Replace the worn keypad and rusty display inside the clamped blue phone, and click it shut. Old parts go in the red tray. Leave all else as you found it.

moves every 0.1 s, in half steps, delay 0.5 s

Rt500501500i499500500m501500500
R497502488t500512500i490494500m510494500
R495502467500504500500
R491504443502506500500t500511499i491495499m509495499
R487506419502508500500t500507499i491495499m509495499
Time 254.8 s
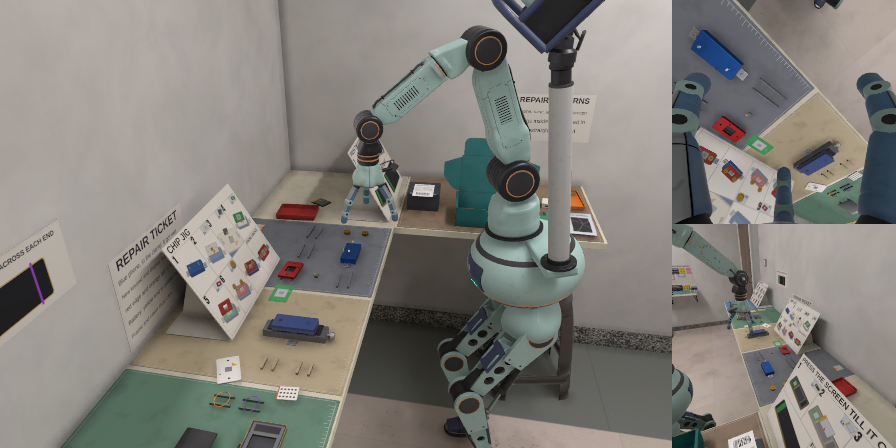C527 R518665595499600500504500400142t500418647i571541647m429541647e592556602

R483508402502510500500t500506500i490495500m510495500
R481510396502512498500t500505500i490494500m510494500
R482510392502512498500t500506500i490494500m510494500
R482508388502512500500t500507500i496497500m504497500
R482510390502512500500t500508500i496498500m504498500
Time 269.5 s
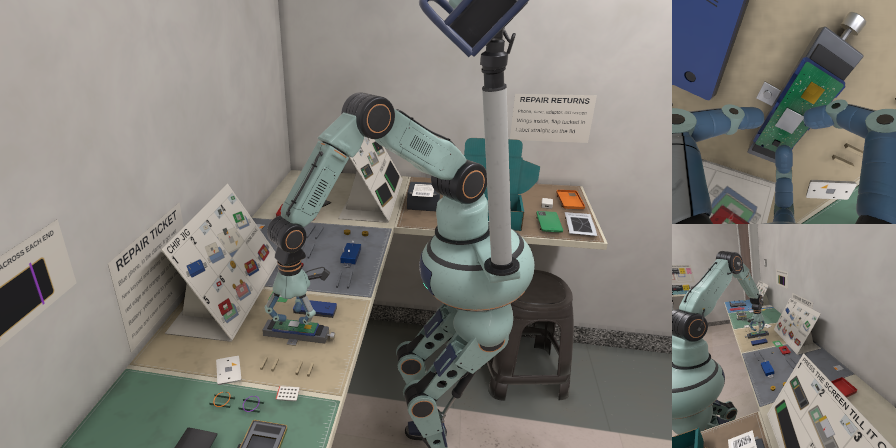C527 R466712532500600501478501402041t500472633i525514632m475514632e517588567

Rt500503499i501501500m499500500
Ri501501501m499501501
hold
hold
R500502500t500505500i496498500m504498500
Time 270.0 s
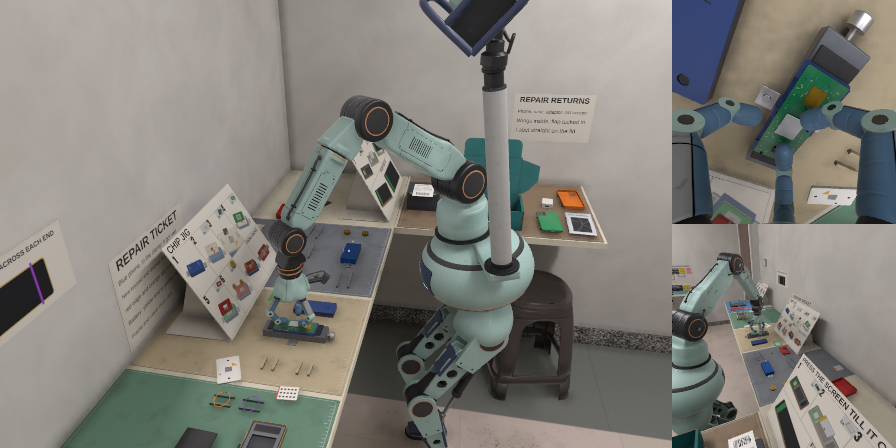C527 R466714532500600501478501402038t500470633i522513632m478513632e516589566

Ri496497500m504497500
Ri496497500m504497500
Rt500503500i496497500m504497500
Rt500503501i500501500m500500499
Rt500503500i500501499m500501499
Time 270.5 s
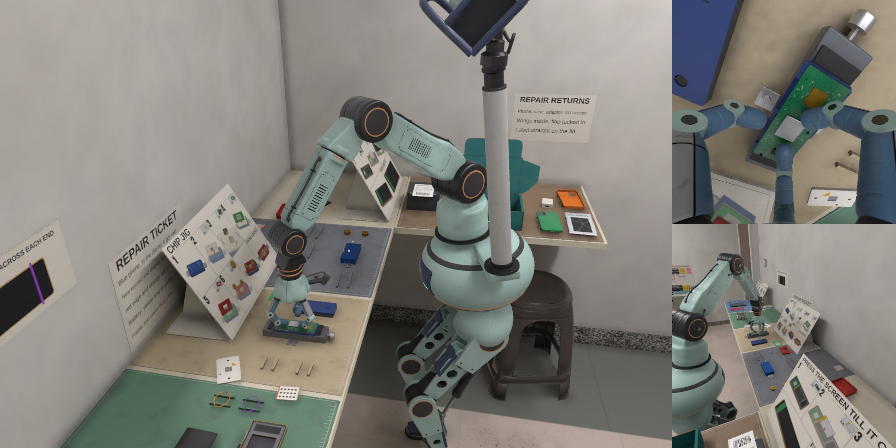C527 R466715532500600501478501402036t500473632i522513633m478513633e516590566

R500502500t500499500i498499499m502499499
R500498500t500500499i495497498m505497498
R500486500t500500498i493496497m507497497
R502474504
R508464519t500501499
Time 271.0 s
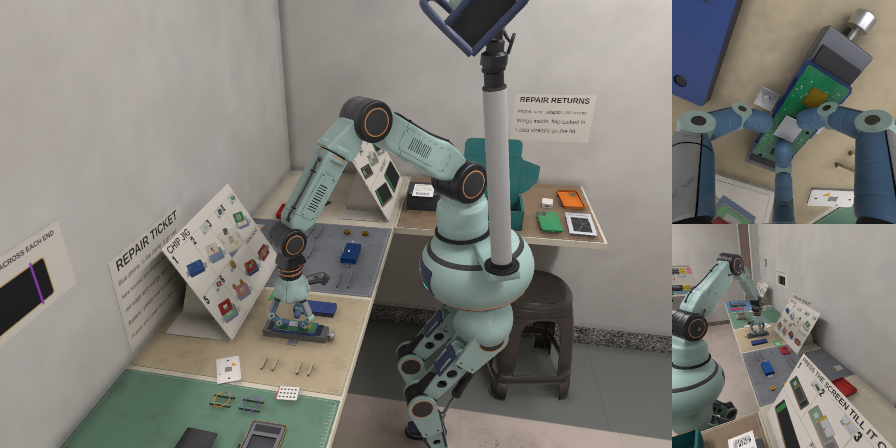C527 R466715532500600501478501402027t500481633i520511633m480511633e516590566

R518460540498500500500
R532472569
R538490588
R540508588
R537524578
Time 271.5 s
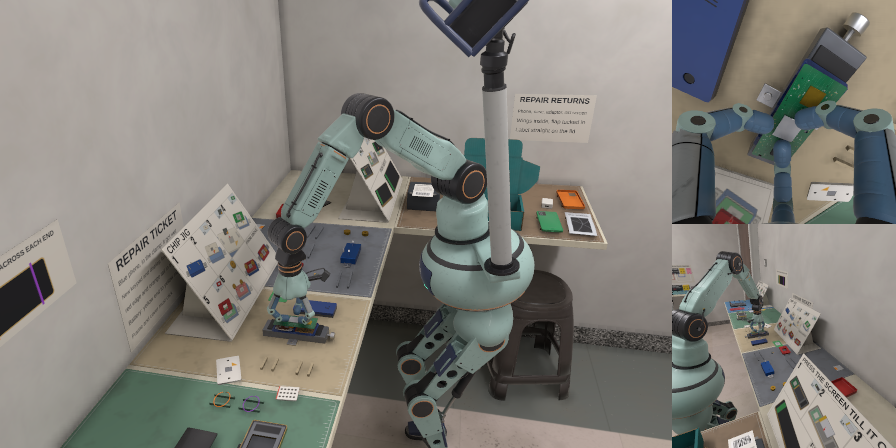C527 R467710534500600500478500402025t500481631i519508633m481509633e518586568

R524542548
R508552519
R502546504
R500530500
R500514500
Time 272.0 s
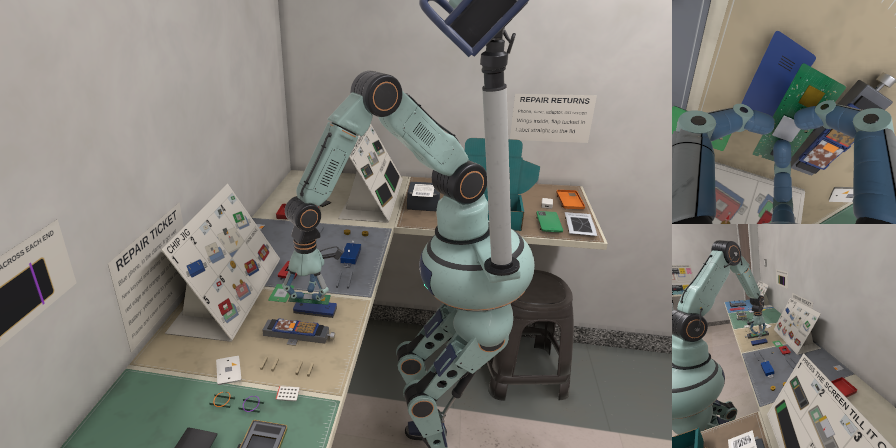C527 R477709555500600499478499402025t500481631i519508633m481509633e523577579

hold
hold
hold
hold
hold
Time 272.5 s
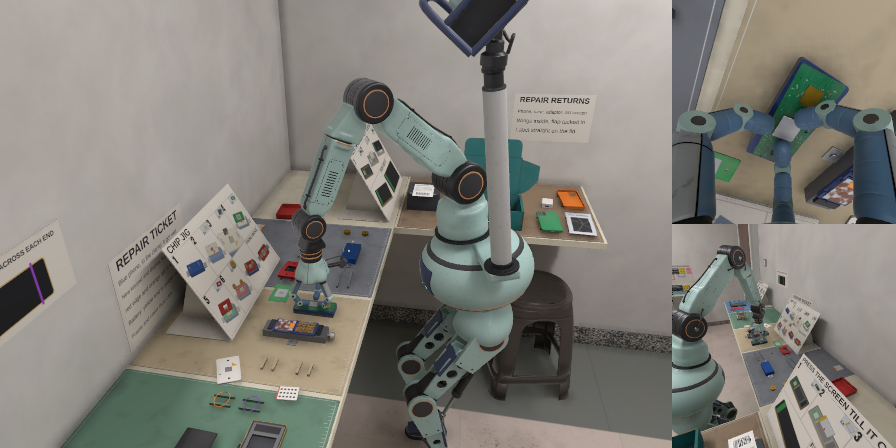C527 R478719558500600500478500402025t500481631i520508633m481509633e518582578

hold
R500500500i494500497m506499497
R500498500t500495502i499502499m501501499
Rt500489503i506506501m494505501
R500496500t500486504i509508502m490507502
R500482500t500490502i509507502m490507502
R500466500500504500500m494504501
R501448492502514500500
R500440480504528498500
R497458466504548498500
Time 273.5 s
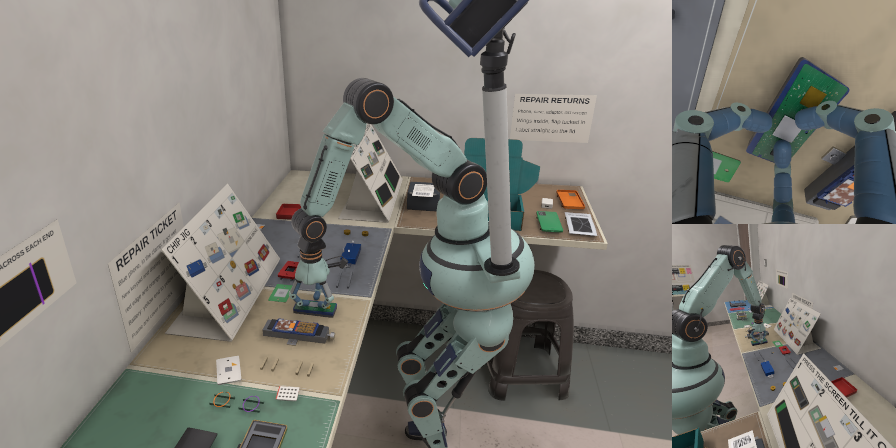C527 R478718558500600500478500402033t500474633i521511633m479511633e518582578

R498484456504564498500
R496498451504572496500
R497500449505572494500
R496502451505572494500
R496500451504572496500
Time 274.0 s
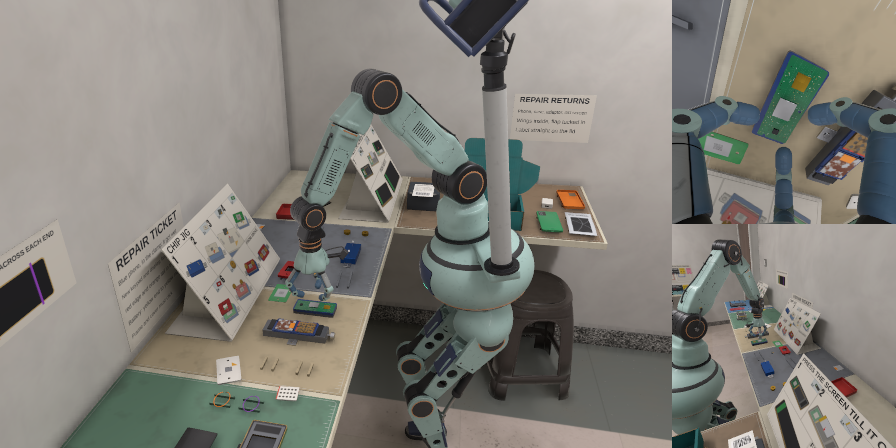C527 R478708556500600501467501406050t500467634i529516635m471516634e524576579

R498500452502570496500
R498500452501570494500
R498502454501568494500
R496506459500564496500
R499514470498546496500
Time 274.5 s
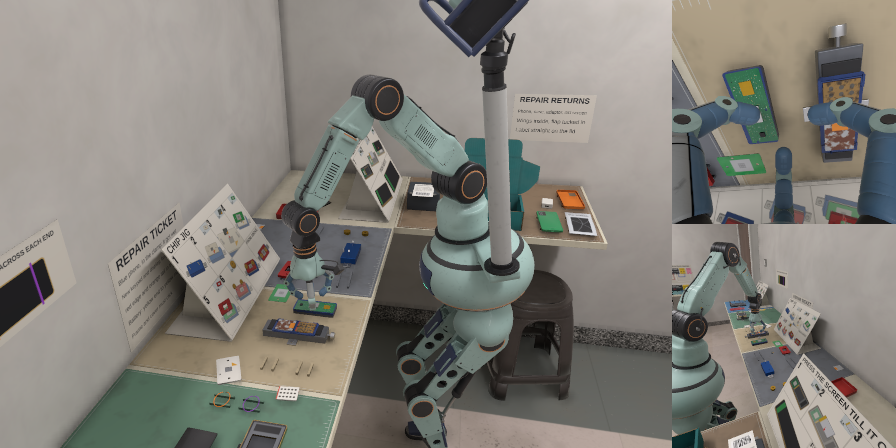C527 R477706543506600504416507446051t500467634i529517635m471516634e523579573

R500518480498530498500
R499512490500516500500
hold
hold
hold
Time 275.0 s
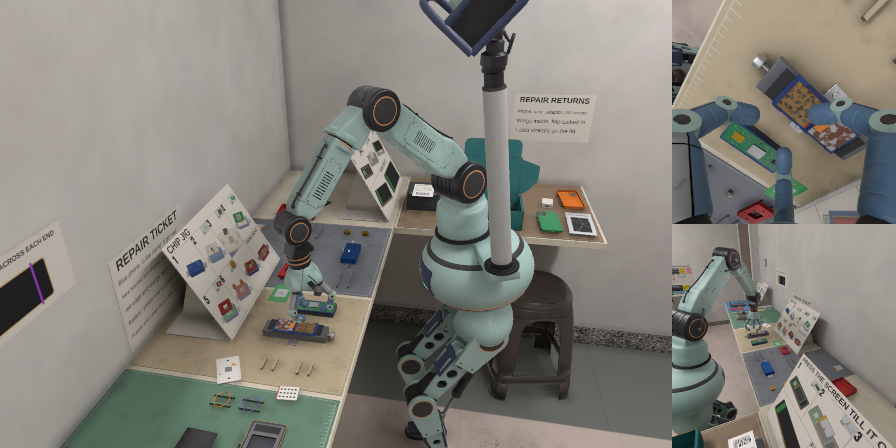C527 R477706530512599500401512508051t500467634i529517635m471516634e521584567

R502516502
R502532502
R500532502
R500524500
R500514500
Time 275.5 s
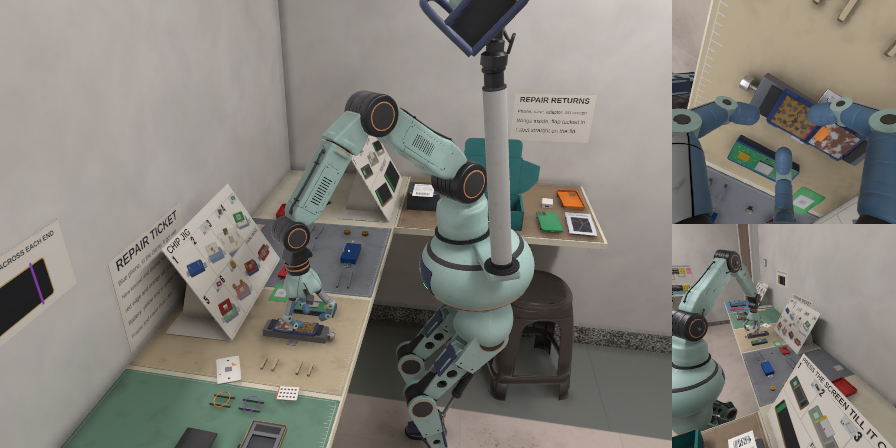C527 R477709527513599498403513522051t500467634i529517635m471516634e520586566

R500504500
hold
hold
R500502500t500506498i496498498m504498498
hold
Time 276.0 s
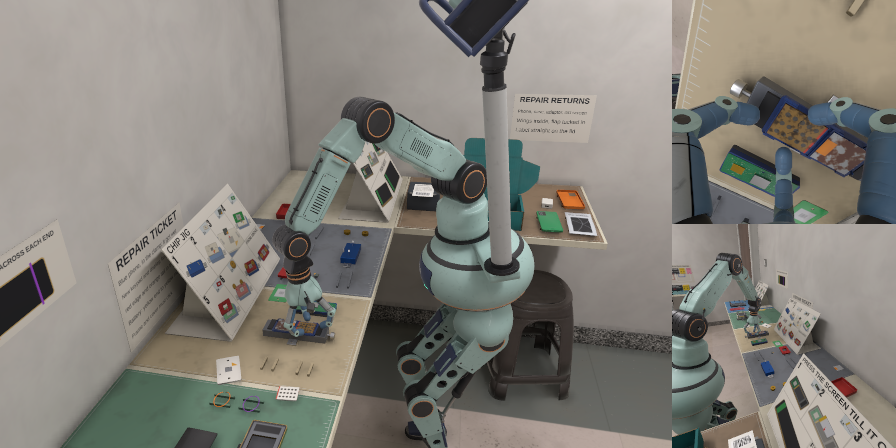C527 R477715527513599498403513522050t500467634i529516634m471516634e517590564

R500502500
Rt500501500i496498500m504498500
Ri499500500m501500500
Rt500495501
Rt500498500i496498498m504498498
R500498500t500500499i494497497m505497497
R500484500t500502499m506497497
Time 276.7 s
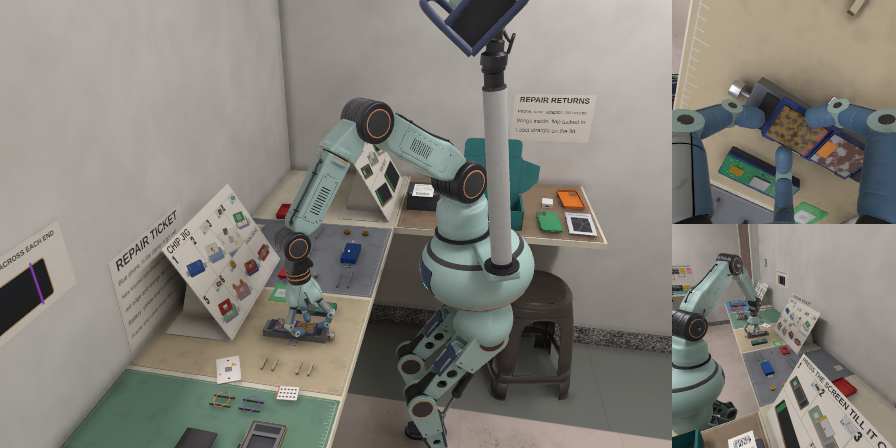C527 R477716527512599497403513522042t500472633i526515633m474514633e517590564

R500464502
R501440510498498500500
R498426524498494500500
R494442562498484500500
R491468600498476498500
R489488618496472498500
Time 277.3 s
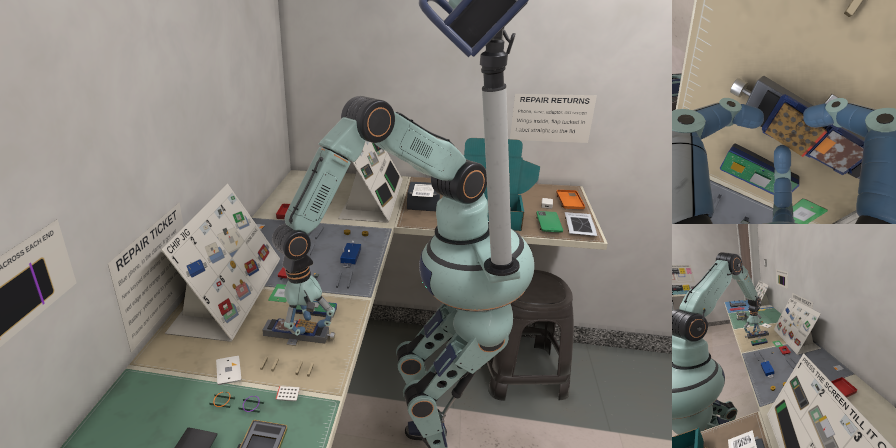C527 R477712528512599497403513522042t500471632i526513633m474513633e518588565

R489498621496470500500
R491500620498468500500
R491500620498468498500
R489500619498470498500
R489502621498470498500
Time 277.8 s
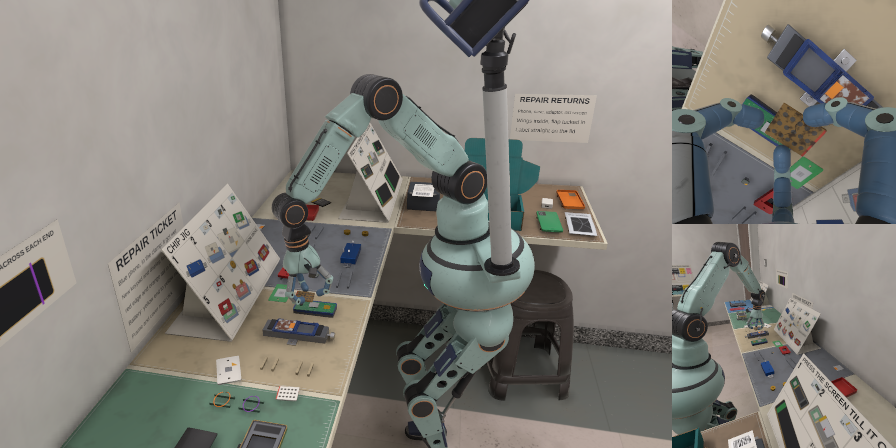C527 R476699544513599497401513508042t500471632i526513633m474513633e523579575

R489502619498470498500
R489500619498470498500
R489500619498468498500
R489502619498468498500
R489502621498470498500
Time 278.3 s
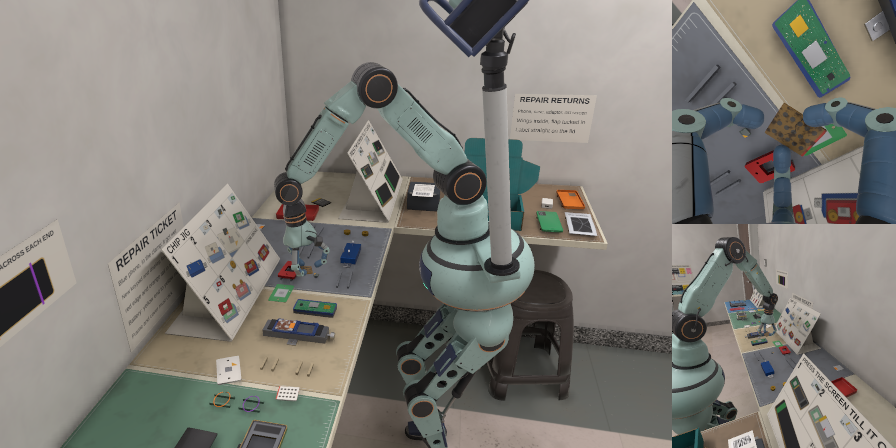C527 R473699577515599497403514478042t500471632i526513633m474513633e523575590

R489500619500470498500
R487500621500470498500
R487502621498470498500
R489502619498470498500
R489502618500470498500
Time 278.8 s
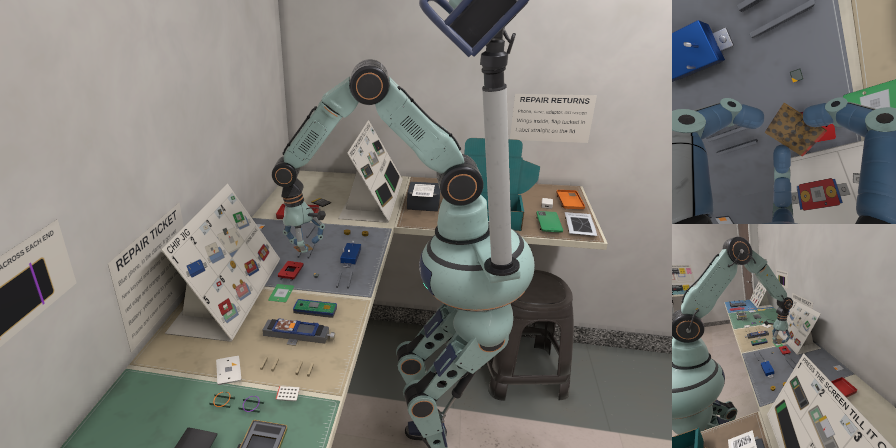C527 R471700610518598498414514451042t500471632i526513633m474513633e520576604

R489500619500468498500
R489500619500470496500
R489502621500470496500
R487502617500470498500
R489502619500468498500
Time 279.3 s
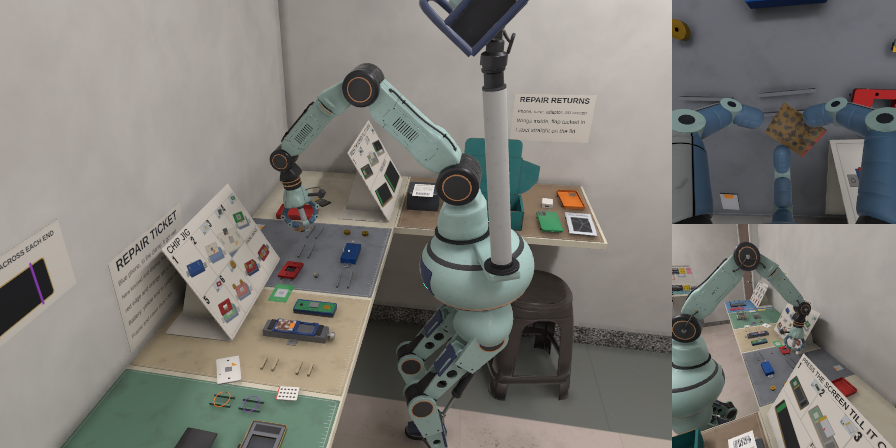C527 R468699644520598501432515428042t500471632i526513633m474513633e517581618

R489502619502470496500
R489502619502470496500
R487506617500470498500
R489528599500474498500
R493550578502480498500
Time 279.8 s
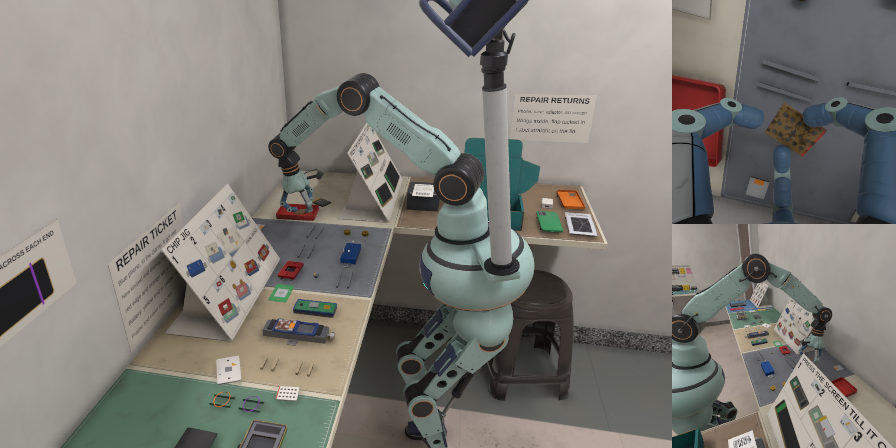C527 R465699677522597506456515411042t500471632i526513633m474513633e514591633

R496554542502488500500
R497548516
R498530502
hold
R498502500502500500500
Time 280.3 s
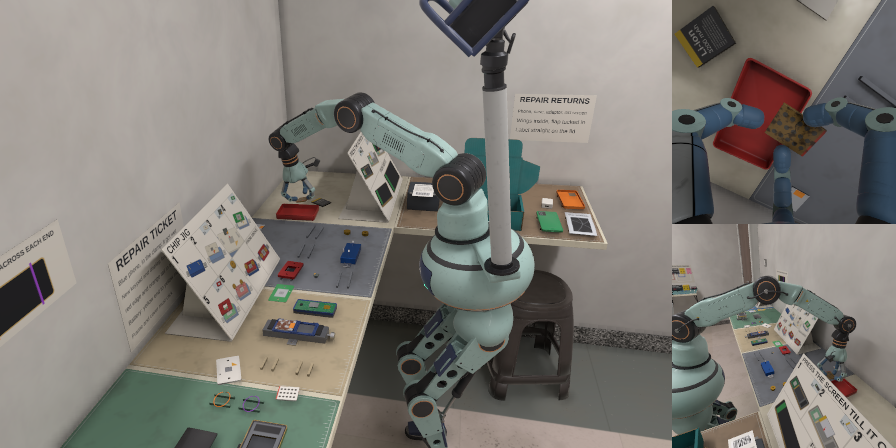C527 R463703708523597511482516403042t500471632i526513633m474513633e512608649

hold
R500500498
hold
hold
R499514508
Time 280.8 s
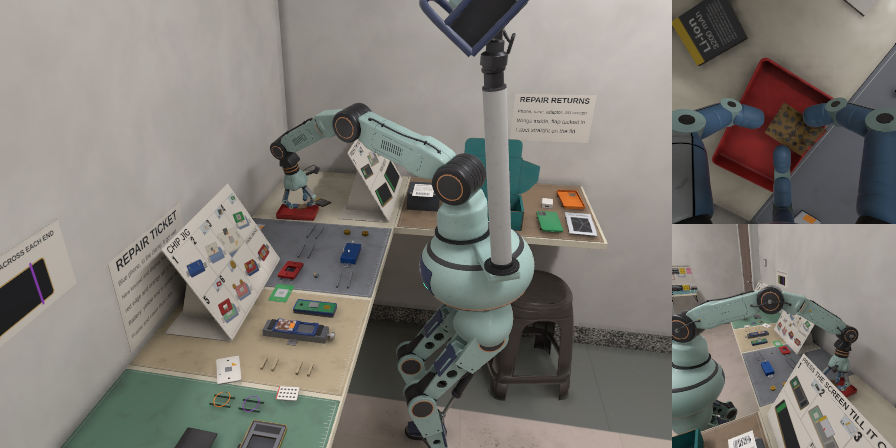C527 R463711712522597513485516402042t500471632i526513633m474513633e511617653

R501528514
R501532510
R500528502
R498516498
hold
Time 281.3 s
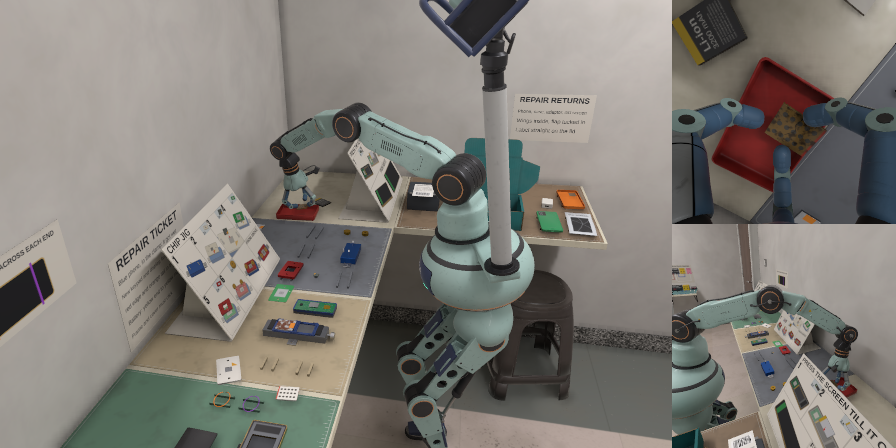C527 R462712712522597513485517403042t500471632i526513633m474513633e510618653

hold
hold
Rt500499501i495499499m505500499
R500496500t500497502i499502501m501502501
Rt500494504i503504504m496504504
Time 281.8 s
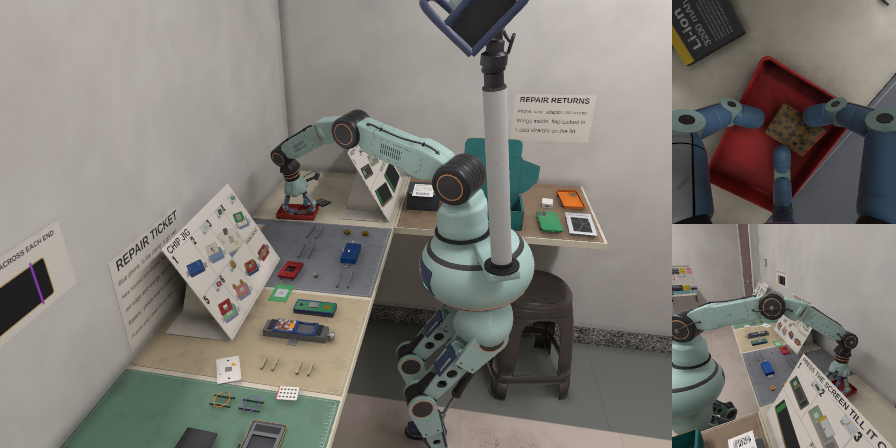C527 R462718713522597513485517403042t500471632i526513633m474513633e510623654

R500496500i505505504m495505504
Ri506504504m494504504
Ri503502502m497502502
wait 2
R500486500
R500472500
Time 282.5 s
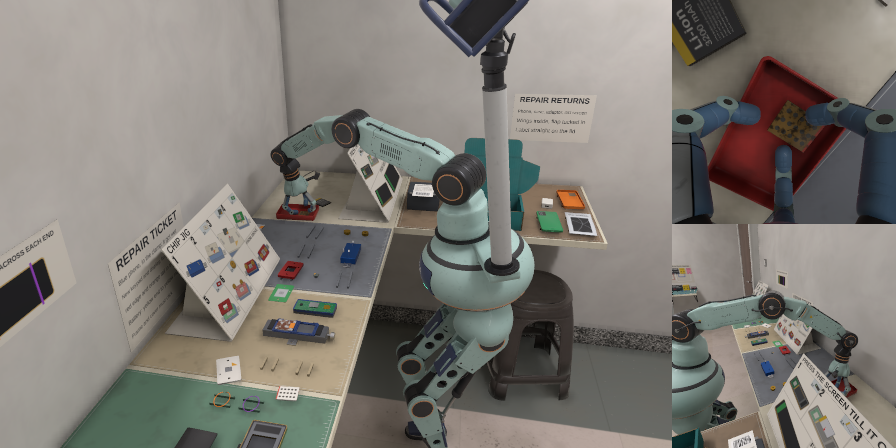C527 R462718713522597513485517403052t500466636i529517637m471517636e510622654

R500450500
R501436492500502500500
R502440456500508500500
R504454416500514502500
R504472390500520502500
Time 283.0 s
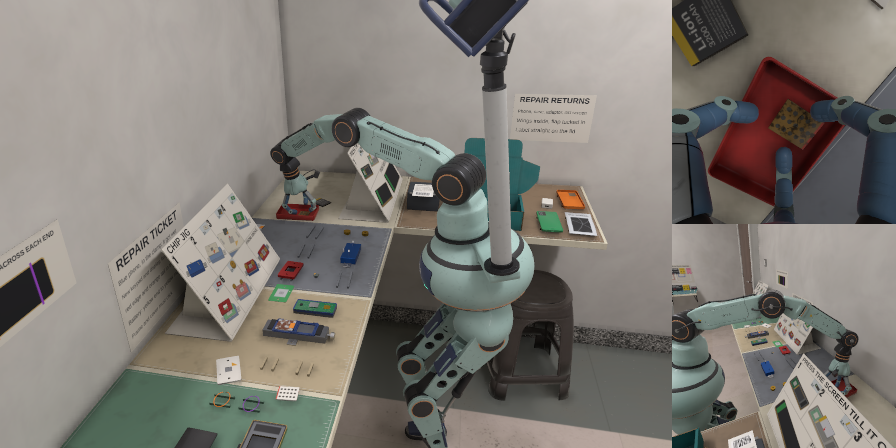C527 R462715713522597513485517403055t500465636i531518638m469518638e510621654

R503490378500522502500
R503498376500524502500
R505500378498524502500
R505500376498522502500
R503500378500522502500
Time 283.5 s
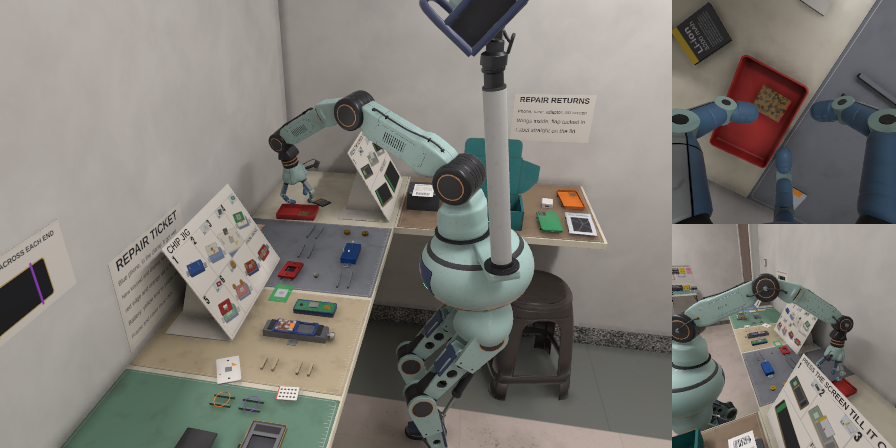C527 R463701697522597512476517405055t500465636i531518638m469518638e512602644

R503500378500522502500
R505500378500522502500
R505500380500524502500
R503500378500524502500
R503500380500522502500
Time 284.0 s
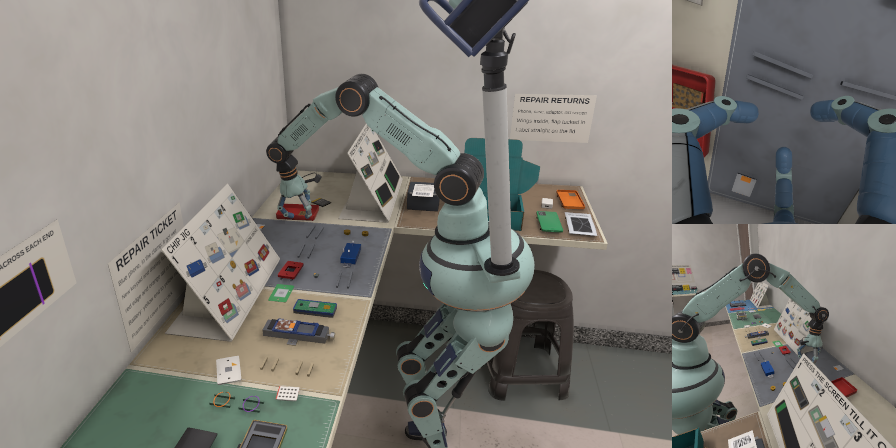C527 R464701667521597508457517411055t500465636i531518638m469518638e513590631

R503500376500522502500
R505500378500522502500
R503500378500522502500
R503500380500522502500
R503500378500522502500
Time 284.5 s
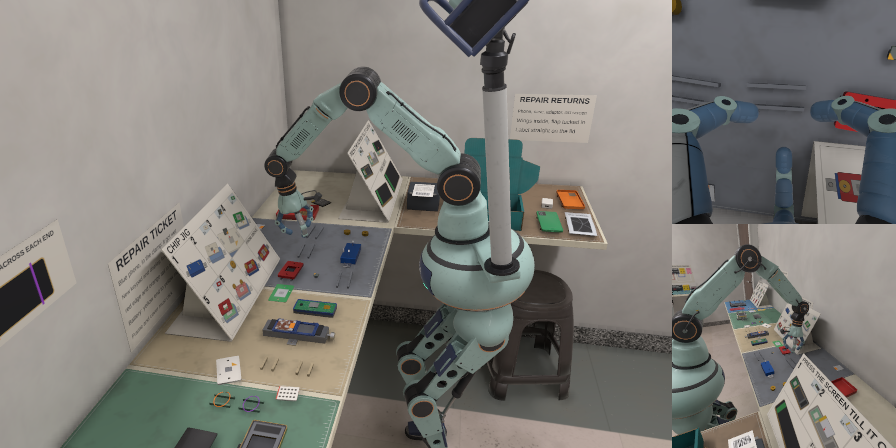C527 R465701632520598505438516423055t500465636i531518638m469518638e515583615

R503500378500522502500
R505500378500522502500
R505500378500522502500
R503500378502522502500
R503502380502522502500
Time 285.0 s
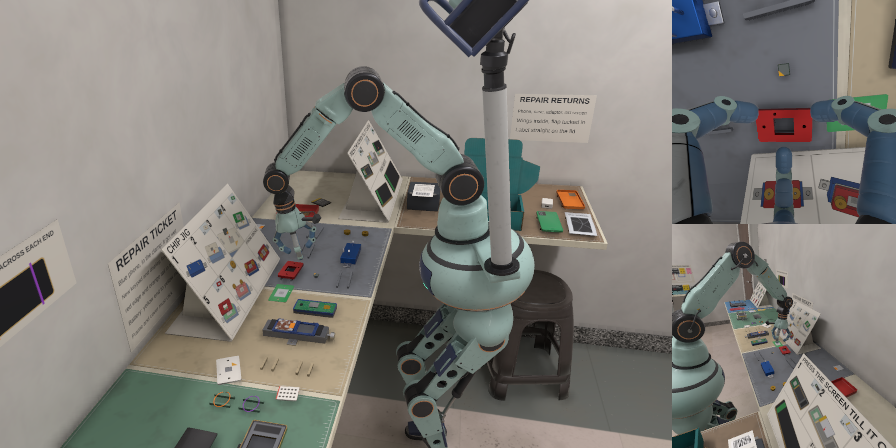C527 R466701598518598502423516438055t500465636i531518638m469518638e517579600

R503502378500522502500
R503500380500522502500
R501500380502522502500
R501500378502522502500
R503500376502522502500
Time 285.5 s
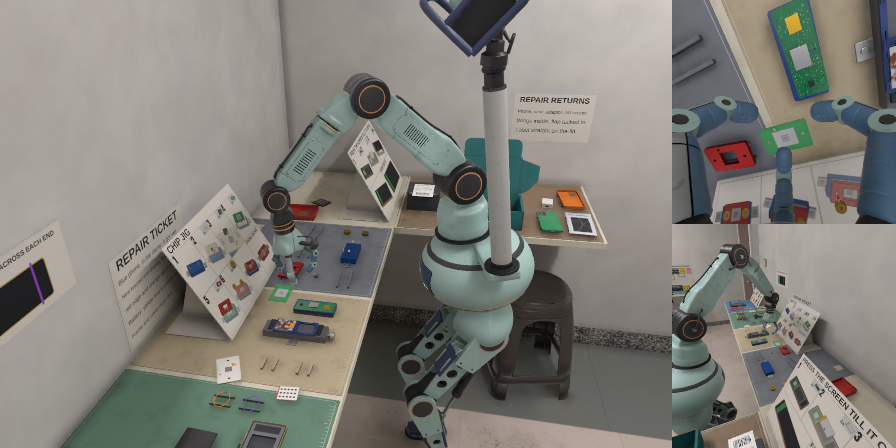C527 R467701561516599501411515458055t500465636i531518638m469518638e517581582

R503500376502524502500
R503502378500522502500
R503502378500522502500
R503502378502522502500
R503502380502522502500
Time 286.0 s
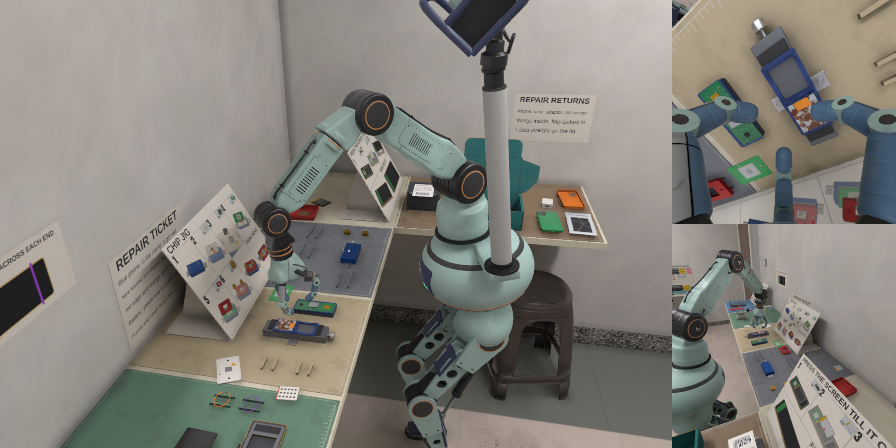C527 R468701530515599500404514476055t500465636i531518638m469518638e517586570

R503506380502522502500
R502526396500518500500
R502548418500514500500
R500556454500508500500
R499550484498504502500
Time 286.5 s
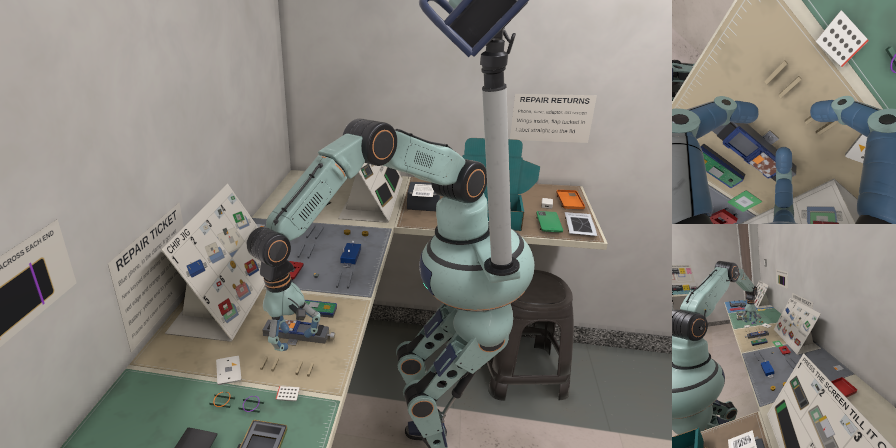C527 R469701493513599499401513500055t500465636i531518638m469518638e518604548

R498530498
hold
hold
hold
R500518502500498500500t500502498m501500500
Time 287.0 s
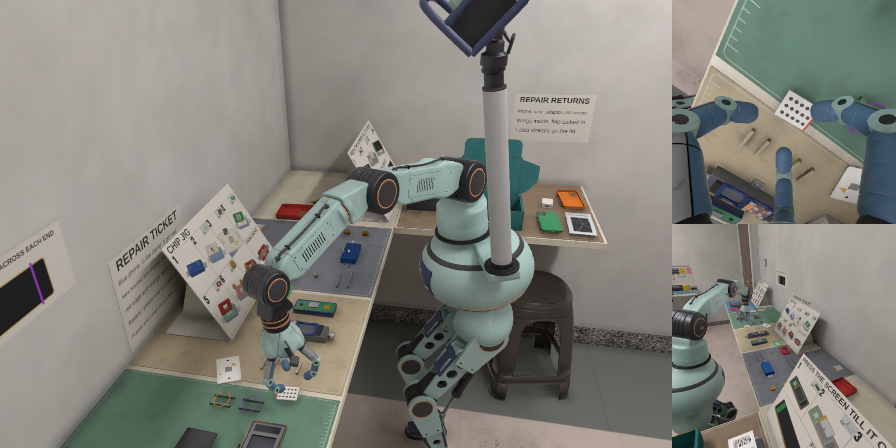C527 R469712475513599499402513511055t500465636i531518638m469518638e518626537

R500534504t500505497i496497499m504498499
R500536504t500501499i498499497m502499497
R500528502t500501499i497498499m503498499
R500516500t500502499i497498499m503498499
Rm503498500
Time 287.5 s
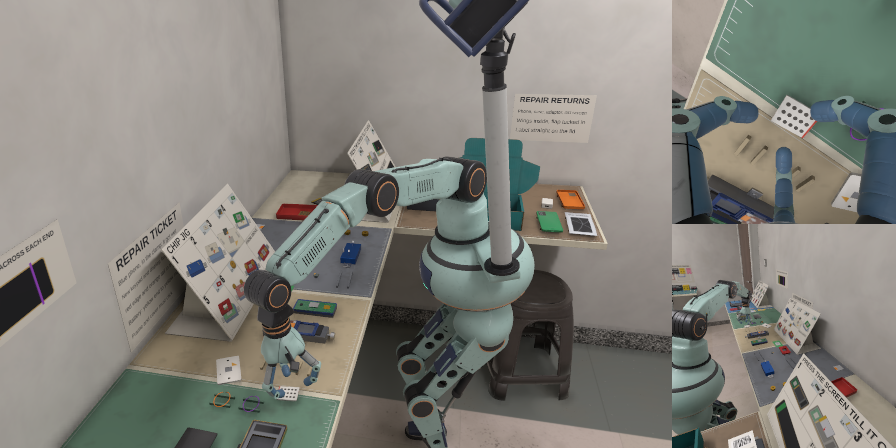C527 R469714475513599498401513511055t500466636i531518638m469518638e518627537

hold
Ri498499499m502499499
Rt500496501i503502498m497502498
Rt500501500i500500497m500500497
Rt500502499
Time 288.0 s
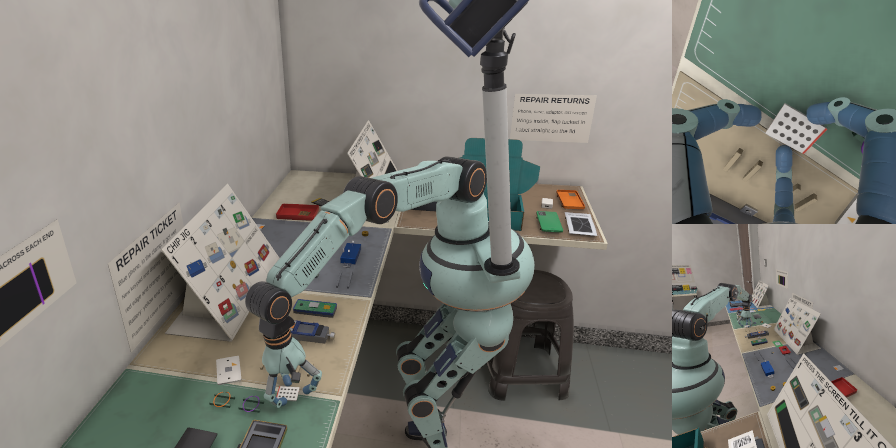C527 R469721475513599498401513510047t500469634i527516636m473516636e517630536

R500502500i498499499m502499499
Rt500504499i496498499m504498499
Rt500503499i496498498m503498498
Rt500504498i494497497m505497497
Rt500503499
hold
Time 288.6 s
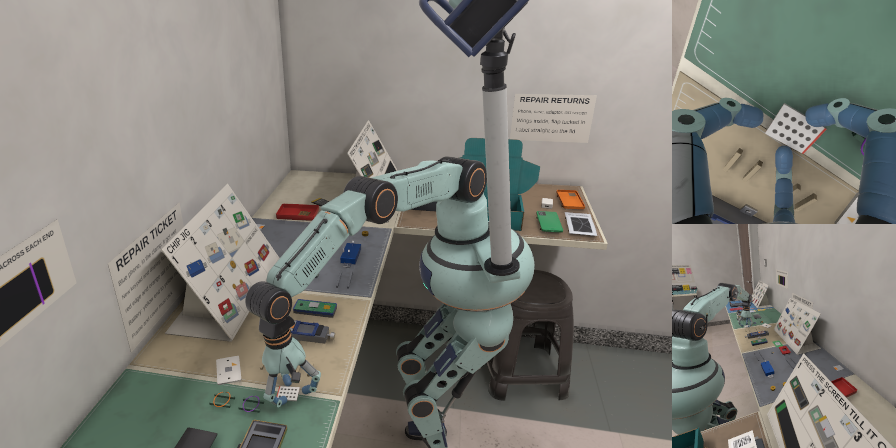C527 R469721475513599498401513510044t500471633i527515633m474515633e517630536

R500492500
R500476500
R501454506
R504432522
R505432551500504500500
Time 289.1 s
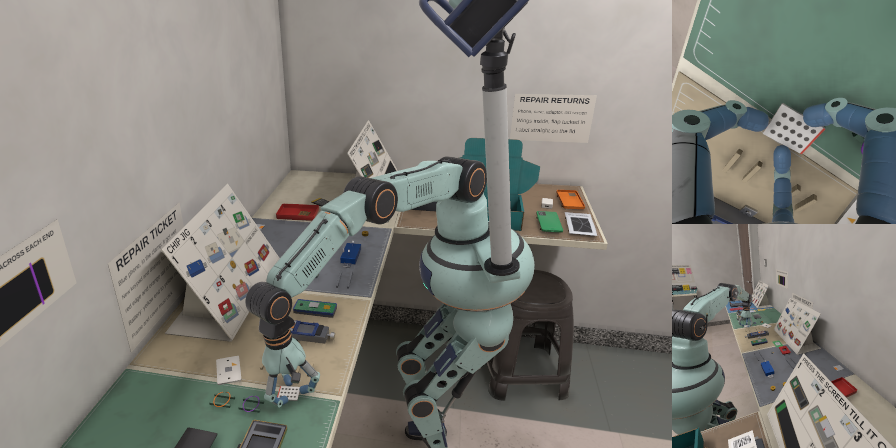C527 R469721475513599498401513510039t500476631i526513633m474513632e517630536

R510458587500506498500
R516484612500506498500
R517494624502508500500
R517496626502508500500
R517498626502508498500
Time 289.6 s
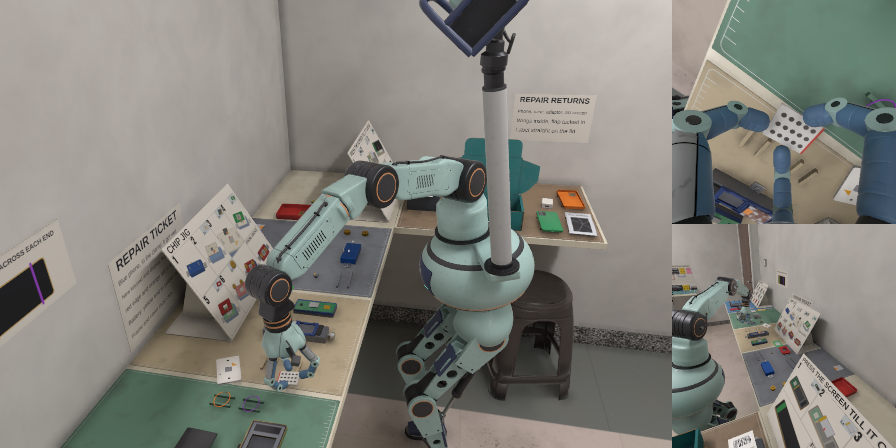C527 R470708481512599498401512512038t500476631i526513633m474513632e518615541

R516506612502508498500
R512520591502506498500
R508528561
R503532528
R501526506500500500500
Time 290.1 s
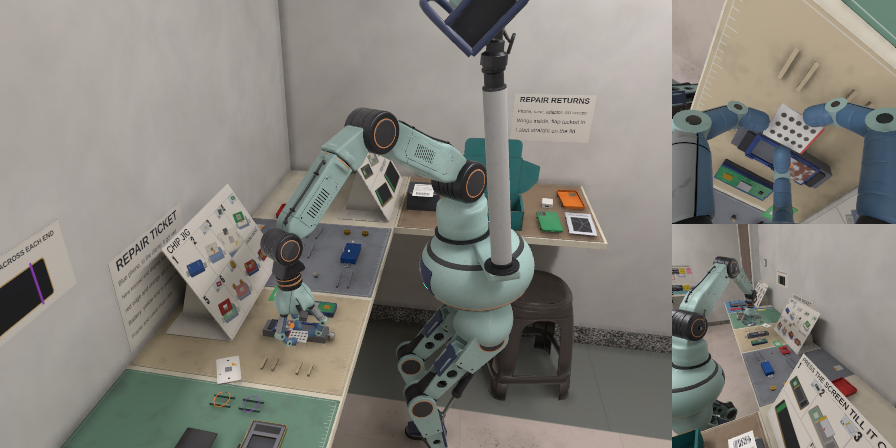C527 R474706513512599497403513519038t500476631i526513633m474513632e519591559

hold
hold
R500500500
hold
R498502498502500498500
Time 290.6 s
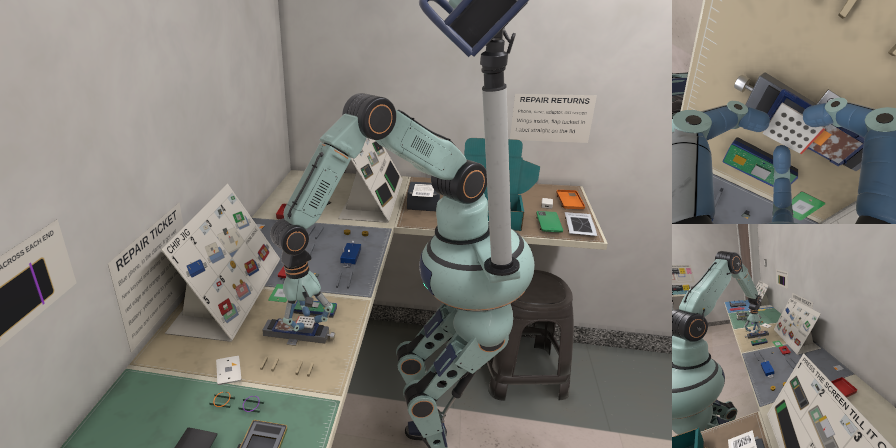C527 R476712528513599497403513521038t500476631i526513633m474513632e518589565

R498502500507502495500
R500504500509502491500
R500506500509500489500
R498504498507500493500
R500504500502500496500
R500504500
